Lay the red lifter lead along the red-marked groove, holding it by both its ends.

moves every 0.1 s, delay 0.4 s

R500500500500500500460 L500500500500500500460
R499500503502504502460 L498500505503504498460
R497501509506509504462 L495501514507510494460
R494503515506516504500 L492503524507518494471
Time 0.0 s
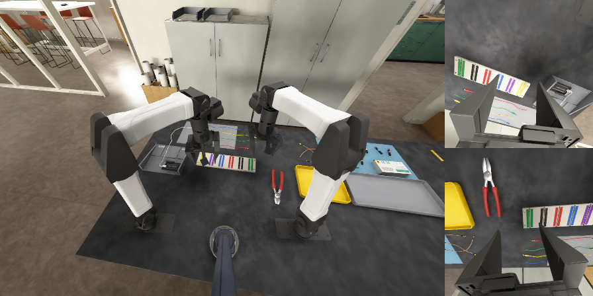C550 R542625345500600498400500503075 L483624336499600498400499504075

R492504520503522503500 L489505532505523498500
R491507525500527502500 L487509539502528502500
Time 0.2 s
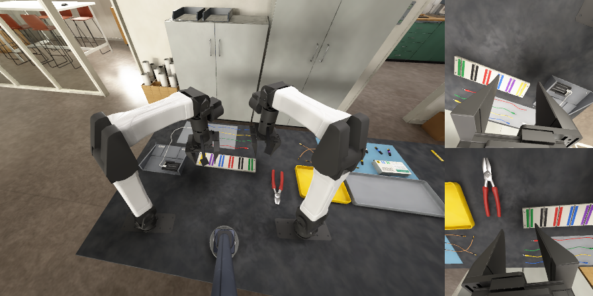C550 R542625345500600499400500504049 L483624336500600498400500504062

R489511530499530502500 L486513544501532504500
R488516532498532502500 L485518549500535505500
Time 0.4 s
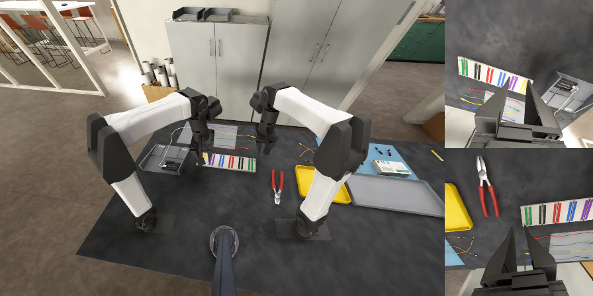C550 R541626347497600503401497511022 L482625339504600503401503513024

R487520534498534501500 L484522552501537504500
R486524535498535501500 L483526554500538504500
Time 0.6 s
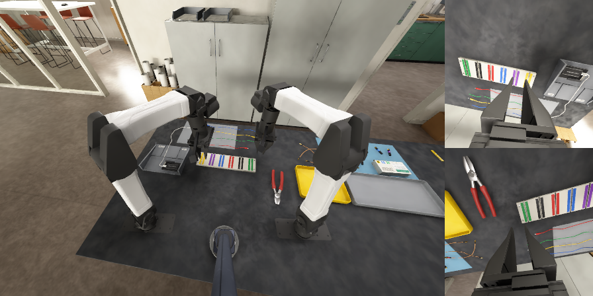C550 R540627351496600505404495527022 L480626345505600505404503529022

R486527536498536501500 L482528554500538504500
R487528535499535501500 L483531553499537504500
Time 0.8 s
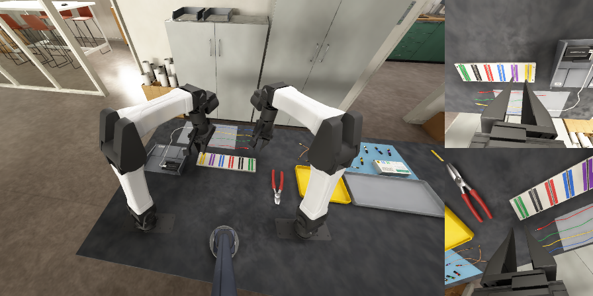C550 R538629357496600505411494546022 L477629354503600504414500550022

R488529534499533501500 L483532550499536504500
R489529532499531501500 L484532547498534503500
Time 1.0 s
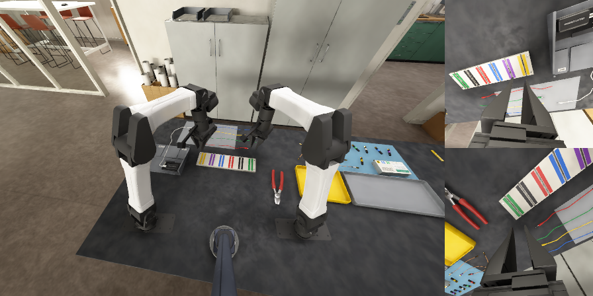C550 R535633363497600504424495565022 L474633364501600504429498571022

R491527529499528500500 L486530543498530502500
R492522525500525500500 L487525538499526502500
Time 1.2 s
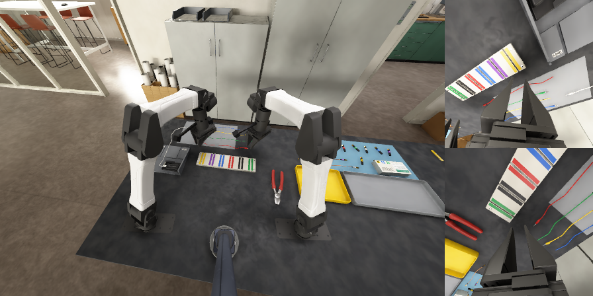C550 R532639370497600503442495582022 L470639374499600503450497587022

R495516521500520500500 L490519530499521502500
R497510514500513500500 L493512520499514501500
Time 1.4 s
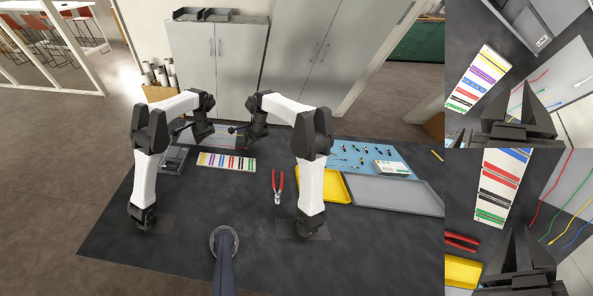C550 R530644376497600504462496592022 L467645384497600502473497596022

R499506508500507500500 L497507512
R500503503
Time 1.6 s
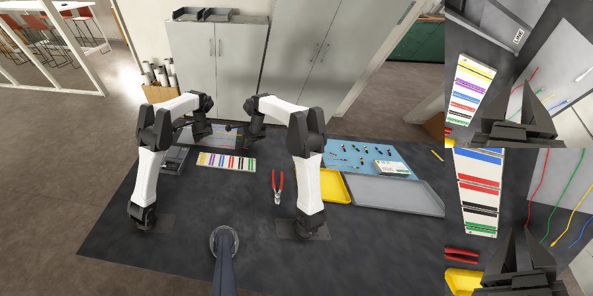C550 R528649382497600503479496598022 L464650392497600501492499600022

hold
R501502502500500499496 L499502501500500500496
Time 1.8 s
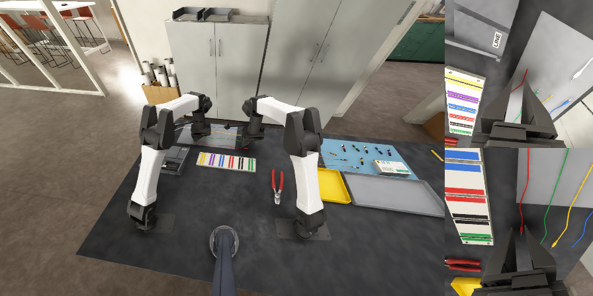C550 R527652385497600504491496600022 L463653397496600501506499600022

R500507502 L500505502500500501500
R498514501501500500500 L501512502499501502500
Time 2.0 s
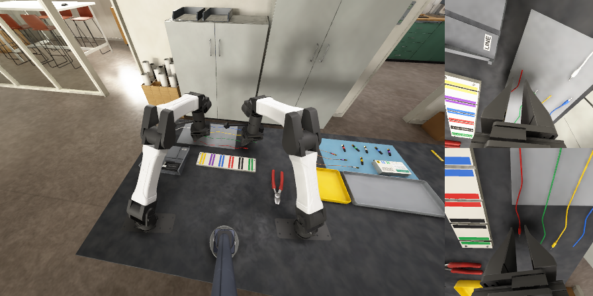C550 R527652386497600504495496600022 L462654398496600501509500600022

R500518501 L501516502
R501519499500500499500 L502515502499501501500
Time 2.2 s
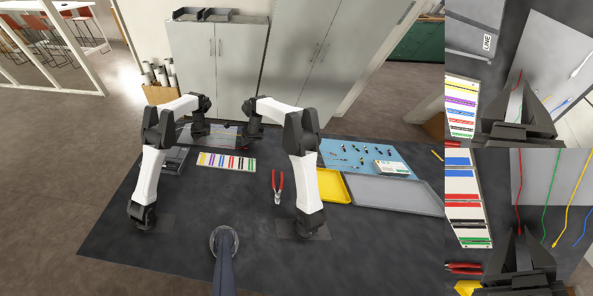C550 R527652386497600504495496600021 L462654398496600501509499600019

R499515499 L502512502
R500512500 L501511501
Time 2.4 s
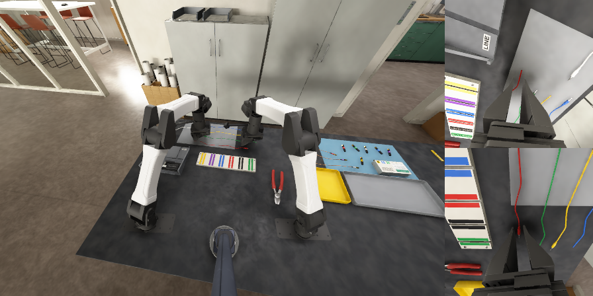C550 R526653386497600504495496600018 L463655398495600501509500600018

R500511500 L501509501500500501500
R500511500 L500509500
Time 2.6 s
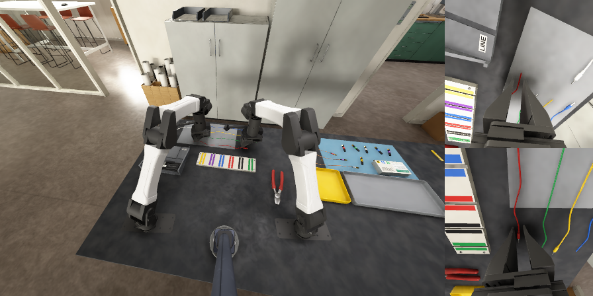C550 R526657386497600504495495600018 L463658399495600500509501600018

R500509499 L500509500
R500508499499500499482 L501509500499500500482
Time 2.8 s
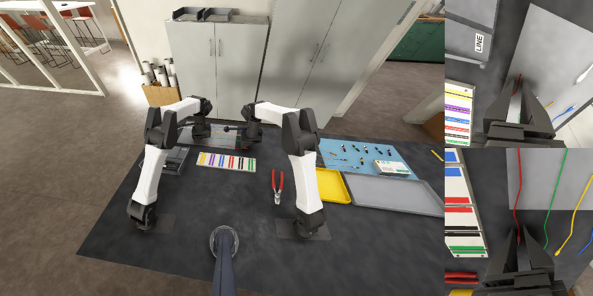C550 R526659386497600505495495600018 L463659399495600500510501600018

R501508499
L502509500
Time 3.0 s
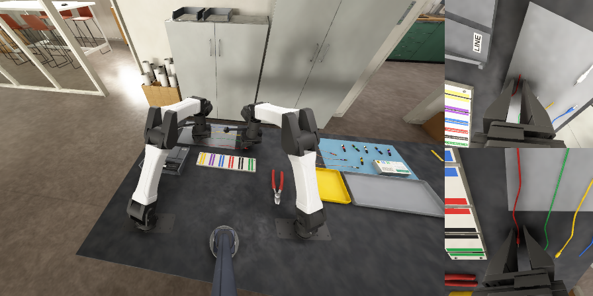C550 R526660386497600505495495600018 L463660399494600500510500600018

R499508500500500499500 L501509501500501501500
R499508500
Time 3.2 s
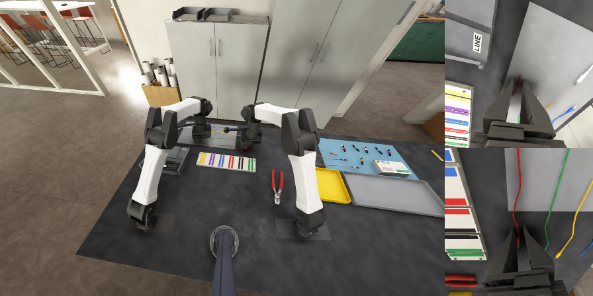C550 R526660386497600505495495600018 L463660399494600500509500600018

hold
hold
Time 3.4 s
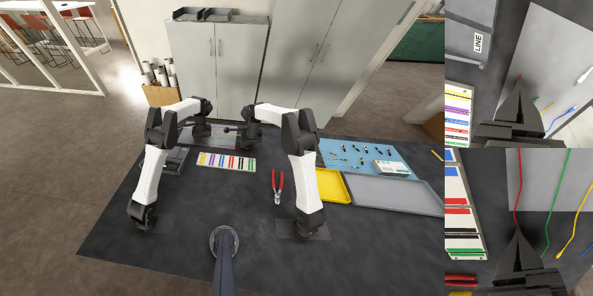C550 R527660386497600505495495600000 L463660399495600500509501600000

hold
R500491500500498499500 L499491495499498500500
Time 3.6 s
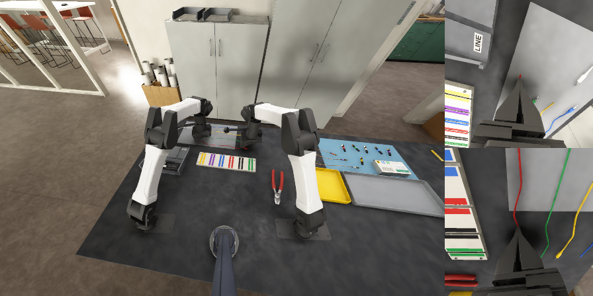C550 R526660386497600505495495600000 L463660399494600500510500600000

R500474501501495499500 L497475488500495500500
R499468502502490499500 L496468476501490500500
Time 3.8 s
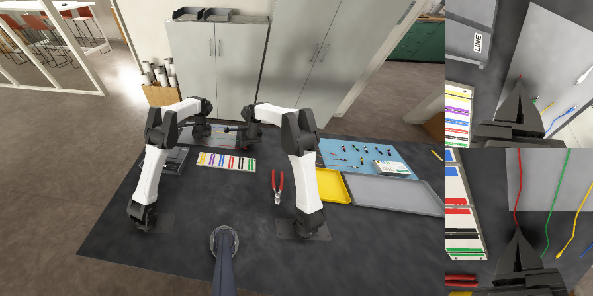C550 R526660386497600505495495600000 L463660399494600500510500600000

R496471503503486499500 L495469467502485499500
R495476504504481499500 L497474453502480498500
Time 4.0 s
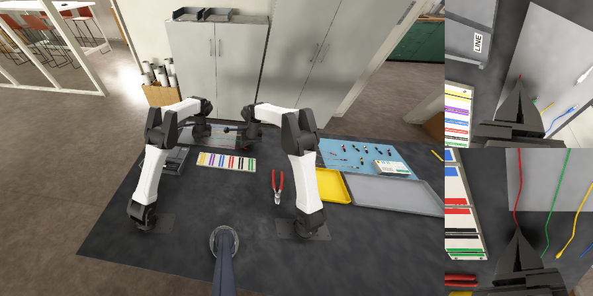C550 R526660386497600505495495600000 L463660399494600500509500600000

R495482505505478499500 L500479444503477498500
R495491503504476498500 L505486437502475498500
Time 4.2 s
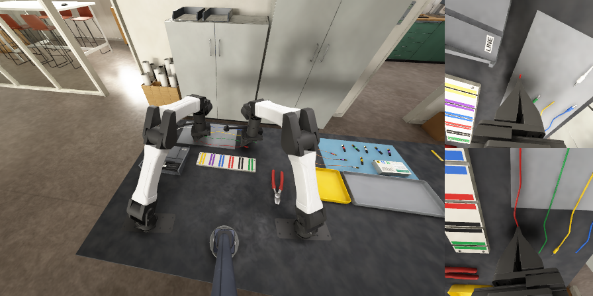C550 R527655386498600504491496599000 L462655396493600499505502600000

R494496502503475497500 L510491436501473498500
R493500502503473497500 L517495436501472498500
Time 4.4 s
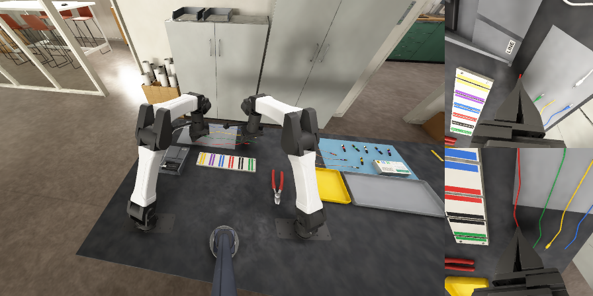C550 R526649387498600506480494598000 L461650388494600499494501600000

R492501503503472498500 L524499436501471499500
R492503502504472498500 L531502440501471498500
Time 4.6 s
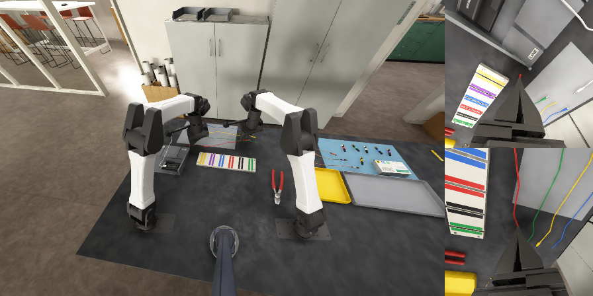C550 R525646388497599510465489593000 L462646377496600501477498597000

R491504502504473498500 L537504444501471498500
R490506501504474497500 L541506450502472498500
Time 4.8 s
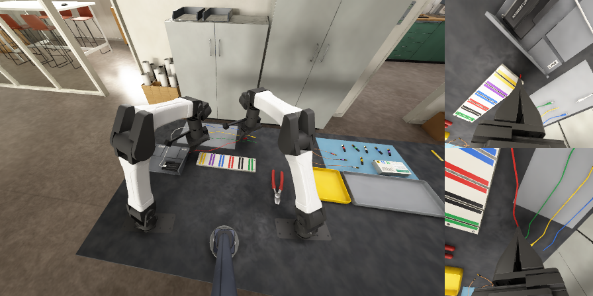C550 R524645388497599512450488586000 L464645365497600501460498592000

R489508502504474498500 L543508455502472498500
R490510500503475498500 L544510460502474498500
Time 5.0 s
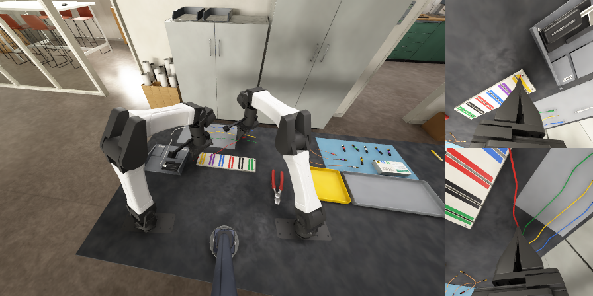C550 R522645389495599514434487574000 L469645352497600501443497582000

R491511500503477498500 L543511467501476499500
R491512501503480499500 L541514473501479499500
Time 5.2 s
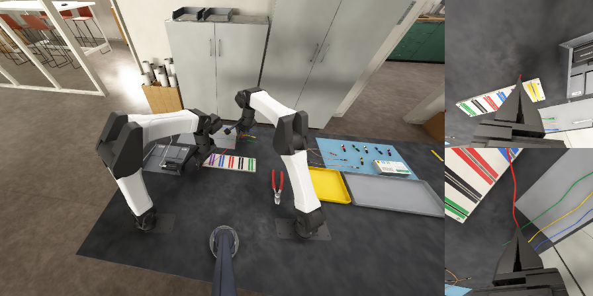C550 R520646389494599516422485561000 L477646342498600502428498569000

R491513501503483500500 L537515479501481500500
R493513501502486500500 L529515484501486500500
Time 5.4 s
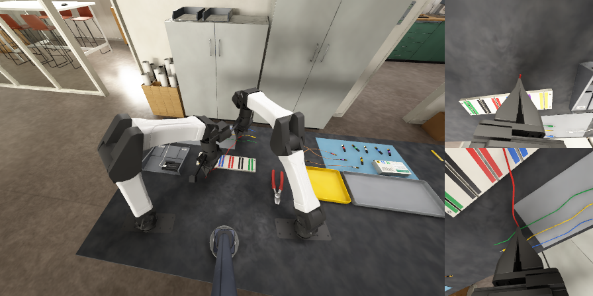C550 R518647390492598517412485546000 L486647334500600503416498554000

R495513502502490499500 L522514488500490500500
R497509503502494499500 L512510492499494500500
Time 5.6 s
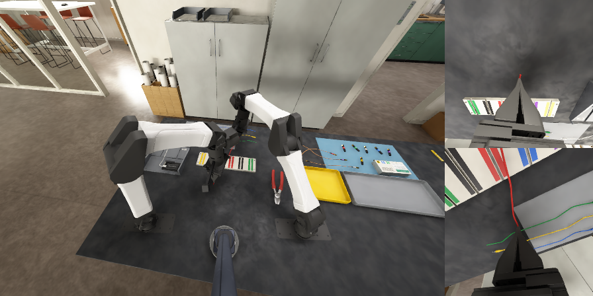C550 R517649389491598518406486532000 L494649328500600504409499541000

hold
hold
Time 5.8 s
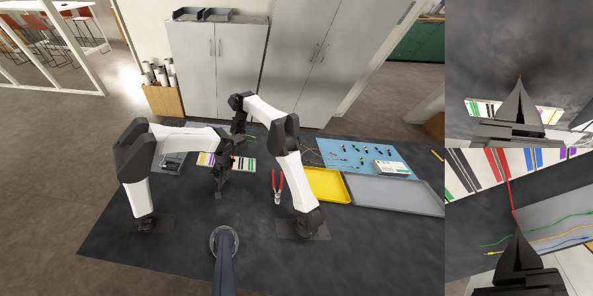C550 R515651389489598518403485521000 L501652324500600505404499529000

hold
R499504504
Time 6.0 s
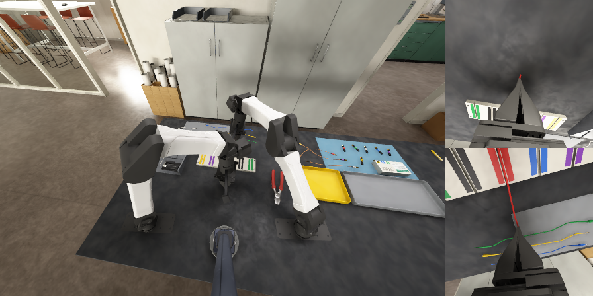C550 R515653388489598517402486515000 L505655323501600506403500523000

L500501497
R499503504
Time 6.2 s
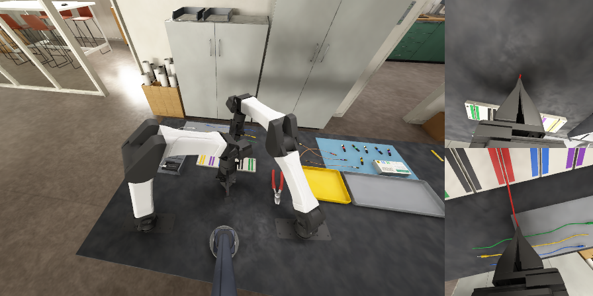C550 R514653388489598517402486514000 L506655323501600505402500522000

hold
hold
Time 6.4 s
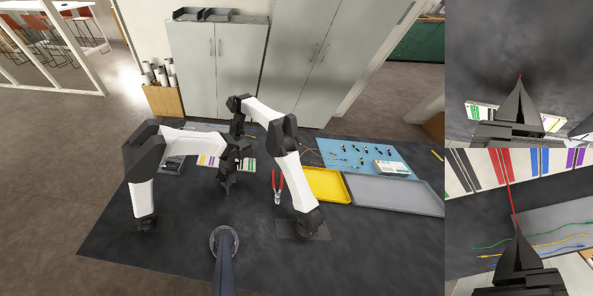C550 R515653388489598517402486514000 L506655323501600505402500522000

hold
hold
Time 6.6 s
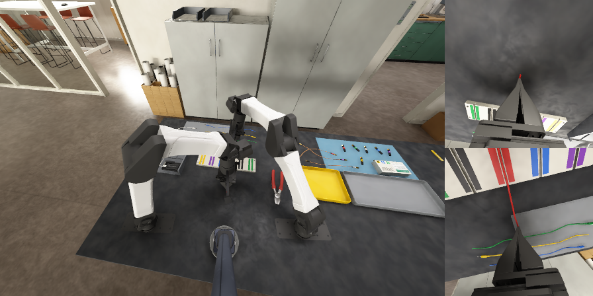C550 R515654389489598517402486515000 L506655323501600505402500522000

hold
hold
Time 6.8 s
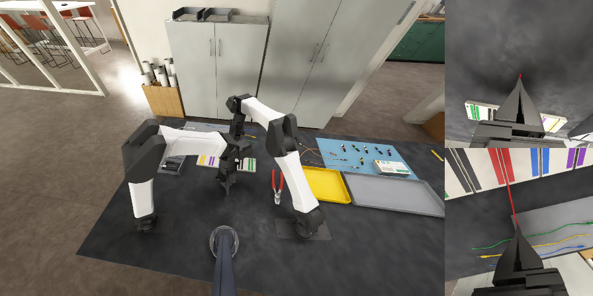C550 R515654388489598517402486514000 L506655323501600505402500522000

hold
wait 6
R500507505 L499505497499500502500
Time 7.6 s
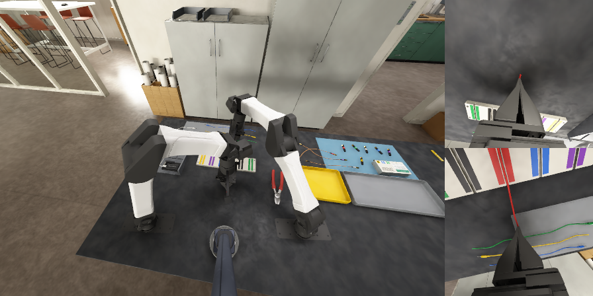C550 R515654388489598517402486514000 L506655323501600505402500522000

R500511506501500500500 L498509497
R499513506 L497510498
R500511508502500500500 L496510499498500502500
R500508510 L497510500
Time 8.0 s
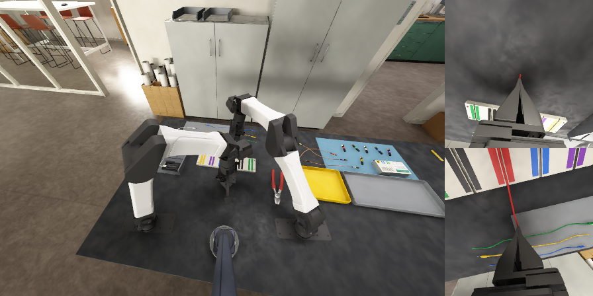C550 R515654389489598517402486515000 L506655323501600506402500522000

R500506512503500501500 L497510501
R500506512 L497508502
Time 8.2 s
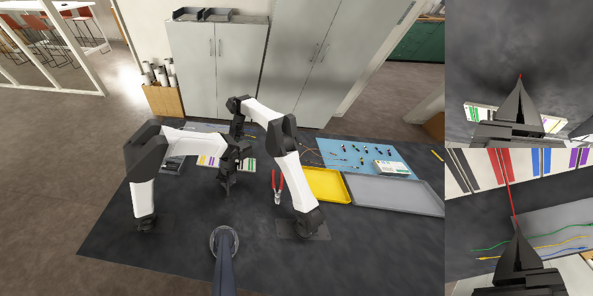C550 R515656389489598517402486515000 L506657323500600506402499522000

R501505512 L498507501
hold
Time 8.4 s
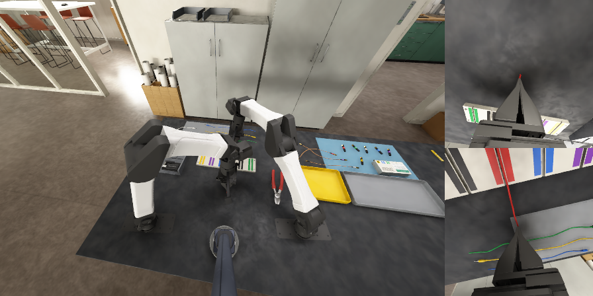C550 R515657389489598517402487514000 L506658323500600506402499522000

L498504498
R501500508
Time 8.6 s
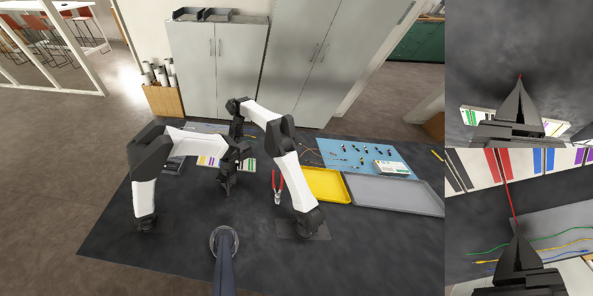C550 R514658390489598517402486514000 L506659324500600505402499522000

hold
hold
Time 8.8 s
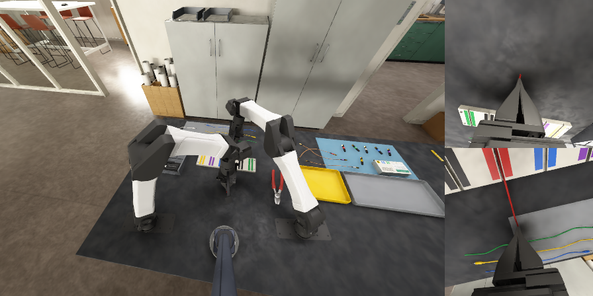C550 R515659391489598517402486514000 L506660325500600505402499521000

hold
R501500508502501501530 L497501498499500501530
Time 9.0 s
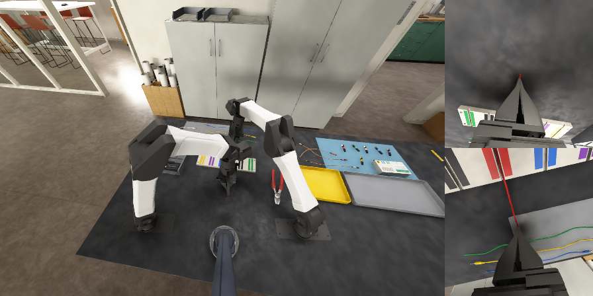C550 R515659391489598517402486514000 L506660325500600505402499521000

L497499498
R501500507
